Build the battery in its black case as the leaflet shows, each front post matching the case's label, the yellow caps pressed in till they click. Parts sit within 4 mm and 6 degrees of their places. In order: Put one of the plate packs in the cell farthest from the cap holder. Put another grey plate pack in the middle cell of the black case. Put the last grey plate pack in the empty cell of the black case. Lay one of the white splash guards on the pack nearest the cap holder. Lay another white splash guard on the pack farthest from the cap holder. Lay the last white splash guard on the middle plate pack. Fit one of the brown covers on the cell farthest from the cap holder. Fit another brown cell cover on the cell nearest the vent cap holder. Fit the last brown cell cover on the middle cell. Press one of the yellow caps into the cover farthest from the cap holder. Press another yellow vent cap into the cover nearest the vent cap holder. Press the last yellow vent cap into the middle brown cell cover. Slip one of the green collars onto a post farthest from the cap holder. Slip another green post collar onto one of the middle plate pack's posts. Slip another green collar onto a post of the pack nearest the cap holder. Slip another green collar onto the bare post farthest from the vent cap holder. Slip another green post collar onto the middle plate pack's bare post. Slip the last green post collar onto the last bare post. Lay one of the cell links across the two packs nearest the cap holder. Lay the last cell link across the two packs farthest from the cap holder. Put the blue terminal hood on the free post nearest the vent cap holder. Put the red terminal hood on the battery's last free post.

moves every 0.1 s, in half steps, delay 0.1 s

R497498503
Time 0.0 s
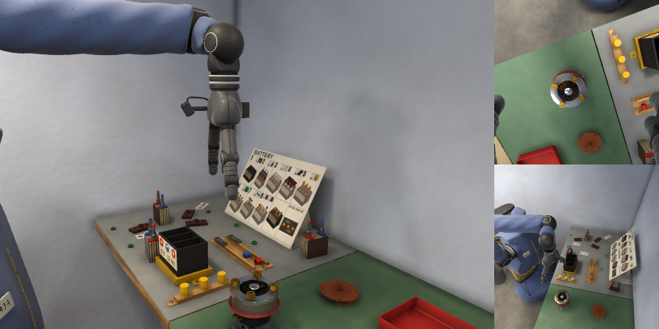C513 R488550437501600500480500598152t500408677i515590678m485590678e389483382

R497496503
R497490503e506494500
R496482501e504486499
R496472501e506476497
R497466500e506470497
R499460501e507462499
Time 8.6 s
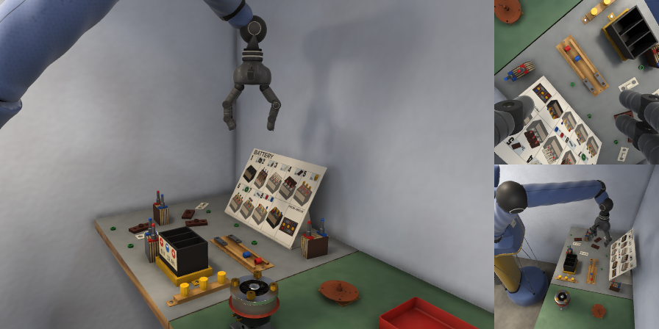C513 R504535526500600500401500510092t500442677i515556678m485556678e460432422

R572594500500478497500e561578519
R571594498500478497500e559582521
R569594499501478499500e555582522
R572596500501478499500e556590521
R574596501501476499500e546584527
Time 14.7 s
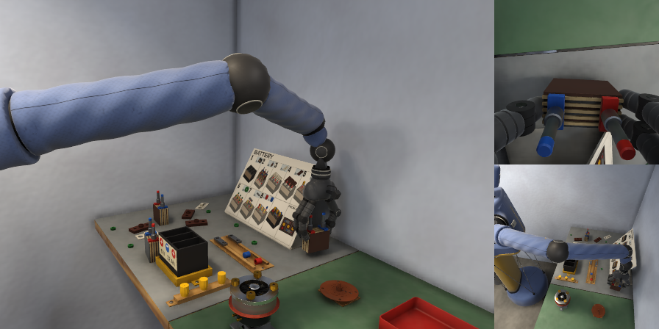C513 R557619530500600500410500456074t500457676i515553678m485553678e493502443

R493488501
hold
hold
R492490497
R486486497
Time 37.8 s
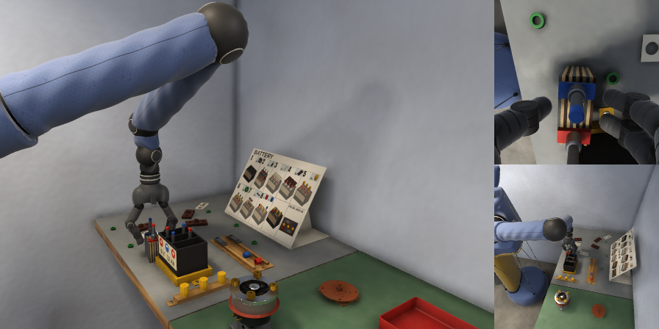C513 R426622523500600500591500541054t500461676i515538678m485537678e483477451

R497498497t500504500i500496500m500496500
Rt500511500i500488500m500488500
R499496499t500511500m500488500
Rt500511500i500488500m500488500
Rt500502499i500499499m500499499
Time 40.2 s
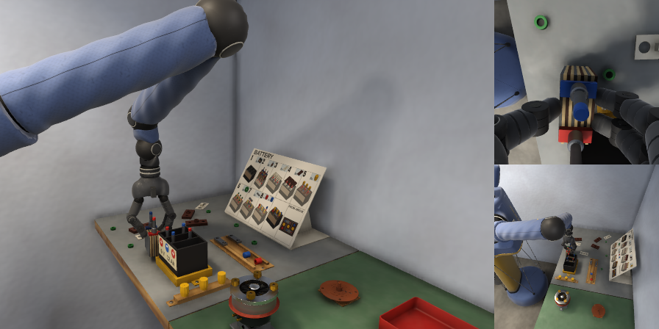C513 R426617523500600500591500541031t500473676i515527678m485527678e482474449

R497474500
R496462499
R496446499
R497434500
R499428499499504499500e489462472
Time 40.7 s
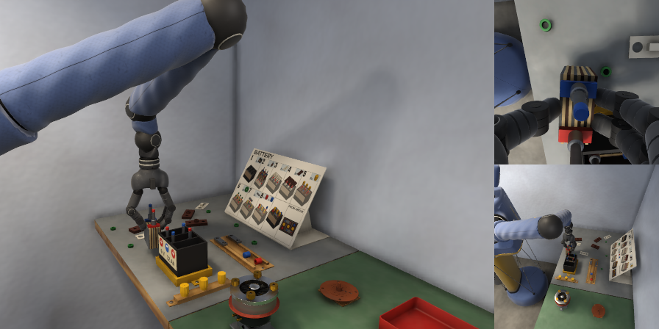C513 R426609522500600501591500542031t500473676i515527678m485527678e482470446

R504424496499508499500e489460463
R514420486500520500500e495464446
R527420473499536501500e502470431
R543428458497554500500e511482417
R554442447499570499500e515496407
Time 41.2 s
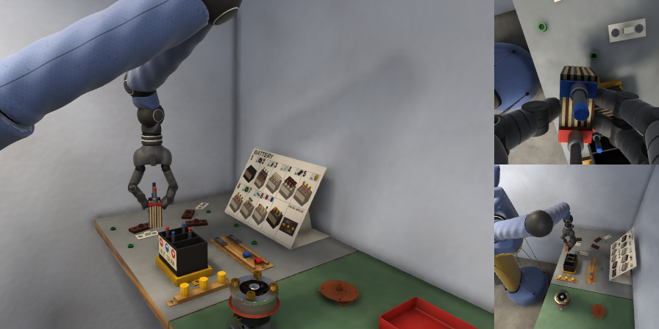C513 R431590519500600500597500523031t500473676i515527678m485527678e480460434

R566460439499584499500e520510400
R570476434499590499500e521520401
R572492433497592497500e524530407
R569502433497590497500e522536414
R559512443499578496500e519538428
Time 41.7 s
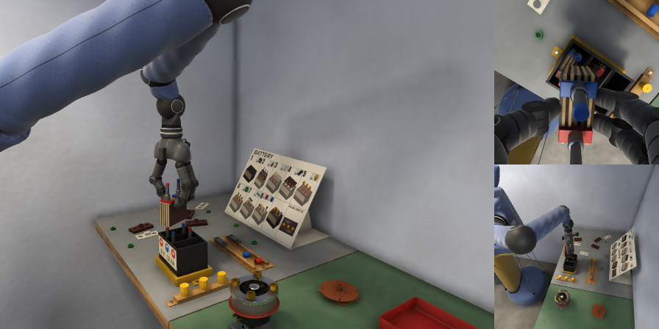C513 R449585502500600499586500449031t500473676i515527678m485527678e485463408

R547520454499564496500e518536444
R532522469499542499500e512530466
R517520483499526499500e510522482
R506512492e506514492
R499504499e504508499
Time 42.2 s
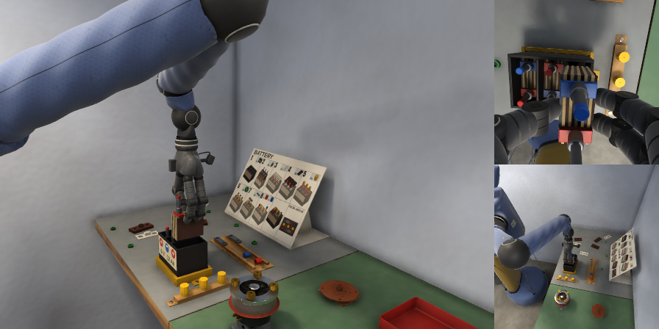C513 R459591493500600499556499417031t500473676i515527678m485527678e489471395

Re501506499
hold
hold
hold
R497494500
R497498500
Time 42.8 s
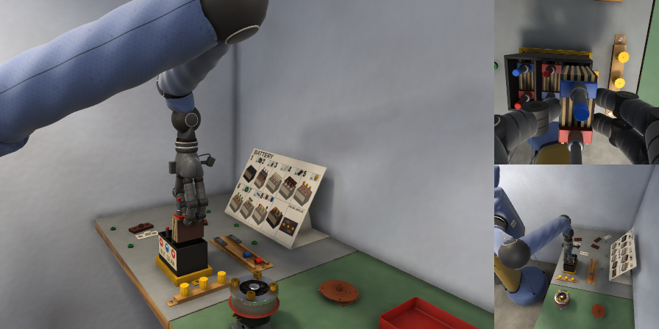C513 R460592493501600499556498417031t500473676i515527678m485527678e489472396

R497502500
R497506500
R497512500
R497518500
R497530500e508518509
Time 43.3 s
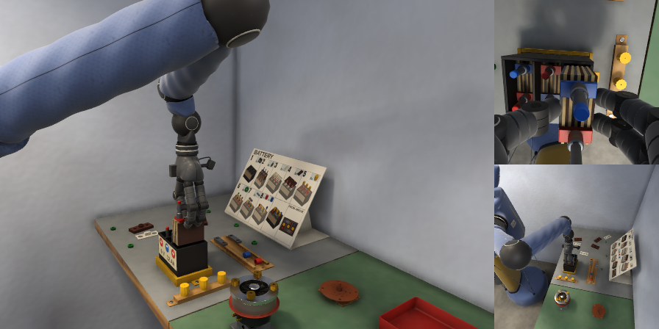C513 R460595493501600499556498417031t500473676i515527678m485527678e490473397

R497542500e511524511
R496546499e513528510
R496540499e510526507
R496524499e507520504
R497510500e504514499
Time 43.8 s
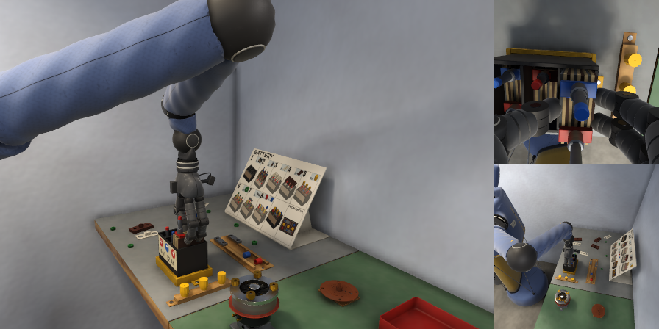C513 R460607493501600498556498417031t500473676i515527678m485527678e492478400

Re503508497
hold
hold
hold
R497500500t500524491i500480493m500479493
Rt500508498i500493498m500493498
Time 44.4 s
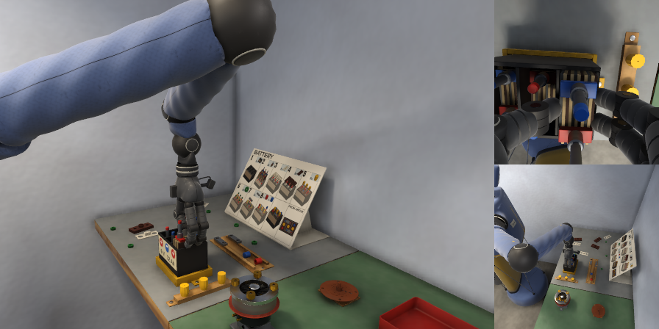C513 R460608493501600498556498417031t500473676i515527678m485527678e493479401

Rt500499500i500501500m500501500
Rt500498500i500502500m500502500
Rt500498499i500504500m500504500
Rt500496499i500505500m500505500
Rt500493500i500508500m500508500
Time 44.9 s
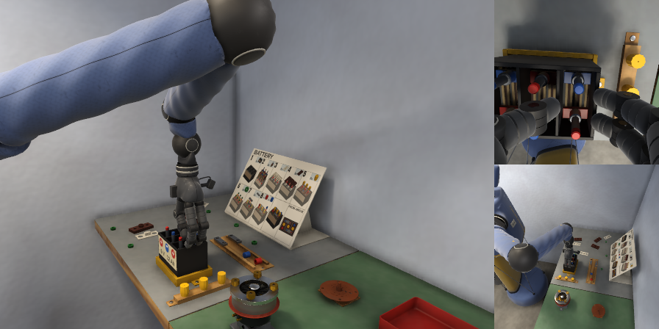C513 R460609493501600498556498417035t500470676i515528677m485528678e493480401

Ri500506501
Rt500497501m500503500
Ri500501501
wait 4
R497494500
R497484500
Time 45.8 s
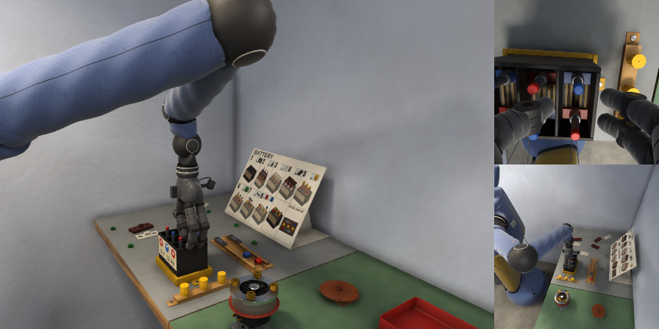C513 R460609493501600499556498417049t500464676i515535678m485535678e493480401

R497470500
R496462499
R496464499
R497478500e494490494
hold
